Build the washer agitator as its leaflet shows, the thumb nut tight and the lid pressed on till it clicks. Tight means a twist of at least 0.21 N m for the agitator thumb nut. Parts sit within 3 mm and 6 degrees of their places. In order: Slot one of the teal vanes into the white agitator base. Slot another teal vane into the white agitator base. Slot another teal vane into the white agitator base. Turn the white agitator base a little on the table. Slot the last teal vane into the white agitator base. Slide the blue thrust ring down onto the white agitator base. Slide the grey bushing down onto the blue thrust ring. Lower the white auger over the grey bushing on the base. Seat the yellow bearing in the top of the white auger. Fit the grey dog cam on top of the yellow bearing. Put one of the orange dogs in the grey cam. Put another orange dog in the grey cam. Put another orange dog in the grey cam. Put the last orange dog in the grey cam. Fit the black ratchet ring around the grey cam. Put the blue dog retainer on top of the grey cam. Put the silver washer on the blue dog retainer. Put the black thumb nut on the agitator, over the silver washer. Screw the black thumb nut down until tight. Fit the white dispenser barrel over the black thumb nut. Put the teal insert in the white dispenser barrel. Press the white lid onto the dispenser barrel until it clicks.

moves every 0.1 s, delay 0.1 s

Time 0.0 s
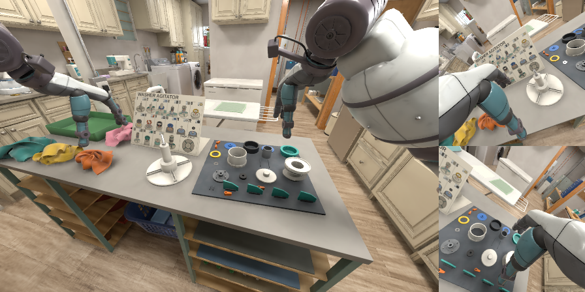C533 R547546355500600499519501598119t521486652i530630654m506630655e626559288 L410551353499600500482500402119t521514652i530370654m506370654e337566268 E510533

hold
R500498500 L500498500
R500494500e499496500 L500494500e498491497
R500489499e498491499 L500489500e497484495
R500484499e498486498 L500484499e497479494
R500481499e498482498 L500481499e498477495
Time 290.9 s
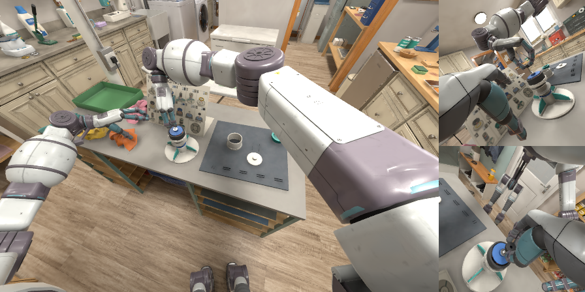C553 R443621380499600499511499401021t522536653i534577655m509576654e524549343 L395632382552581528429559461119t521514652i530370654m506370654e359613251 E494552

Rt503520494i498487496m499492497
hold
hold
hold
hold
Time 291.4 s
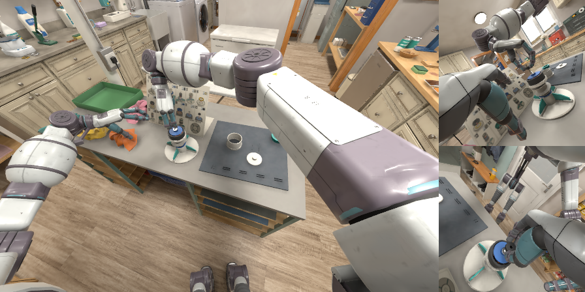C553 R443622380500600500511500401021t522535653i534578655m509576654e523549343 L395632382552581528429559461119t521514652i530370654m506370654e359613251 E494552

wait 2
R500504499500500498500
R500508498500500497500
R500510498500500497500
R500509500e497510498
R500508500e499512498
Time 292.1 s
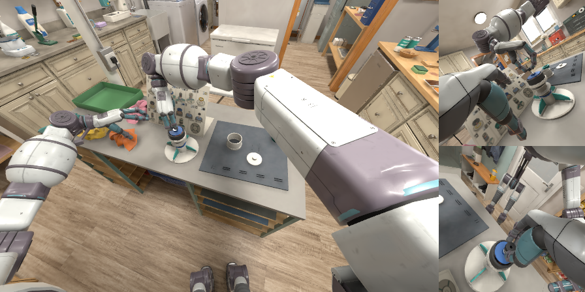C553 R443625379503600500511500401021t522535653i534578655m509576654e521552342 L395633382552581528429559461119t521514652i530370654m506370654e359613251 E494552

R500508500e500511499
Re500505499
R501502500
Rt502524493i498486495m499491497
Rt502527492i498484495m499490496
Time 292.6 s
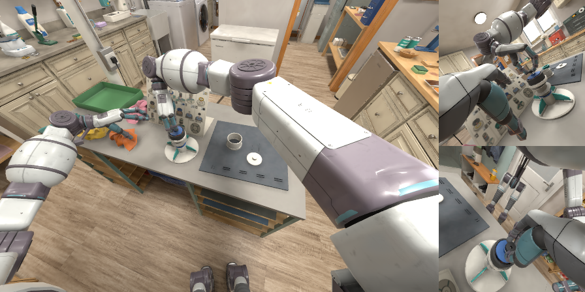C553 R443628380503600500511500401021t522535653i534577655m509576654e521555342 L395632382552581528429559461119t521514652i530370654m506370654e359613251 E494552

R501501500500504500500t503529490i497483494m499489495
R501501501500522500500
R501502501500541500500e547507510
R501502501500551501500
R501501501500553501500e569504508
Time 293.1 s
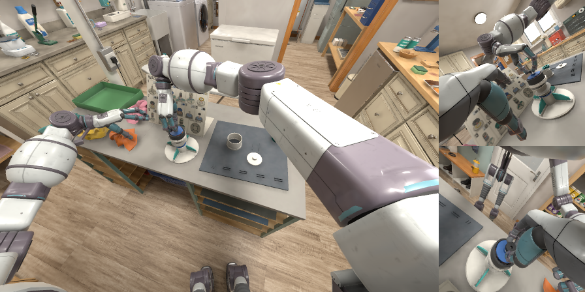C553 R443628380504600499472500404021t521535653i533577655m508575654e536557345 L395632381552581528429559461119t521514652i530370654m506370654e359613251 E494552

R501501501500554502500
R501501501500553502500e569495501
R501501500500549502500
R501501500500544502500e547482498
R501501500500539502500
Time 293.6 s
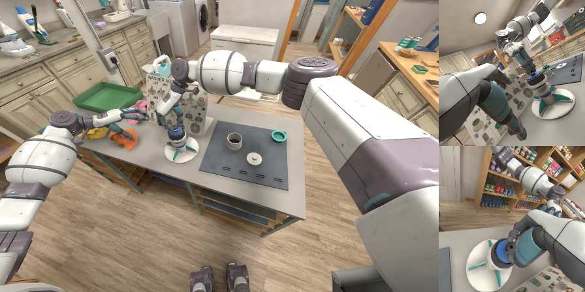C553 R443628380503600497407502464021t521535653i533577655m508576654e566552346 L395632381552581528429559461119t521514652i530370654m506370654e359613251 E494552

R500501500500534502500e525471498
R500501499500530502500
R499501499501529501500e503456499
R499501499501527500500e493449499
R500501499500524500500e492461499
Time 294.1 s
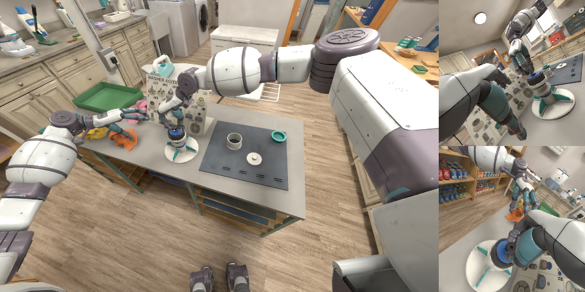C553 R443628380500600497403500523021t521535653i533577655m508575654e570532345 L395633382552581528429559461119t521514652i530370654m506370654e359613251 E494552

R500501499500522501500i498483494m500490497e500487499
R500501499500522500500e506508500
R500501499500524500500e508524501
R500502499500530500500e509545501
R500501500501538500500e504554500
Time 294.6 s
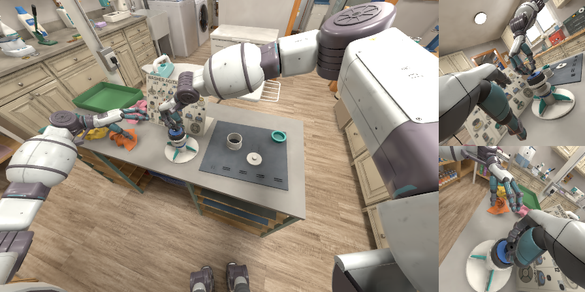C553 R443628380498600497421500561021t520535653i534577655m508576654e573538345 L395633381552581528429559461119t521514652i530370654m506370654e359613250 E494552

R500501500501544500500
R500501500501549499500
R499501500500552499500e458514503
R499501500500554499500
R499501500501544498500t502516496i498491497m500494498e455510501
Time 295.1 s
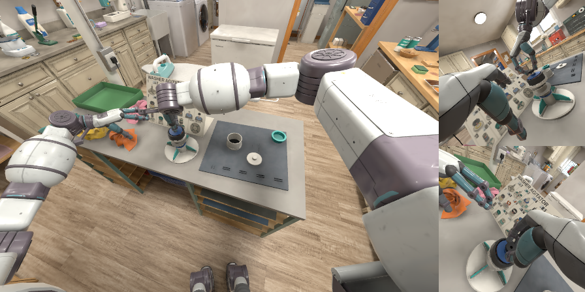C553 R444628380495600499493501600021t521535653i534577655m508576654e560552346 L395632382552581528429559461119t521514652i530370654m506370654e359613251 E494552

R499501500501522497500t500502500i500499500m500499500
R499500500500505497500t501500500i500501500m500501500
R500500500499499498500t501500500m500501500
R500500500499497498500i500501500m500501500
R499500500500497498500t500500499i500501500m500501500
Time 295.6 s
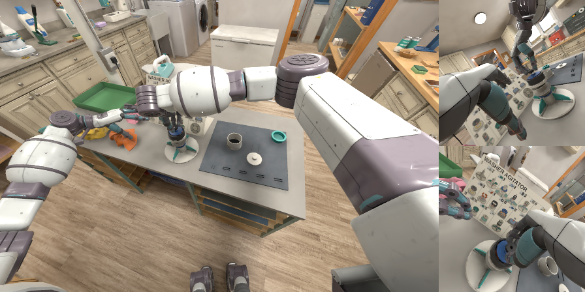C553 R443628380498600500521500598025t521532653i534578655m508577655e553553346 L395632382552581528429559461119t521514652i530370654m506370654e359613251 E494552

R499500500500489498500t500497500i500505500m500505500
R500500500500472499500t501493499i500510499m500511499e525491500
R501499500500457500500t501493500m500513499
R502498500500449501500t501497500m501507500e546488497
R502500500499449501500t500501500m501501500
